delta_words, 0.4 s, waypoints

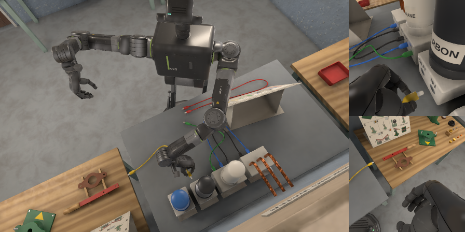R -456 887 548, 45 88 14, -52 39 -76, 28, tips 15 25 124, 21 69 125, 4 68 125, -12 69 122, -28 71 110. L 6 1199 204, 10 91 -40, -89 -9 -44, 4, tips 17 -34 125, 16 -59 125, 7 -45 62, -10 -43 56, -22 -42 51. Base. Camera 2089, -6 91 41, 100 6 0

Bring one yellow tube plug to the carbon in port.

R right 0 tipaway 0 open 1t500500500i500500500m500500500r500500500l500500500 L right 6 down 2 near 10 tipaway 3 cw 3 tipleft 2 close 4t500479493i503520492m500500500r500500499l501500499 B500500500
